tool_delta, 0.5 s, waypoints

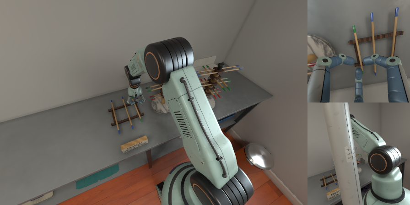R -123 614 515, -5 100 -2, -96 -4 29, 23, tips 0 -20 133, 17 10 133, -17 10 132. Base. Head -22 50. Camera 766, 0 77 64, 100 0 0

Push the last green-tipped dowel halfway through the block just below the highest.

R459522615502496540501t500499500i501501500m500500500 B500500500
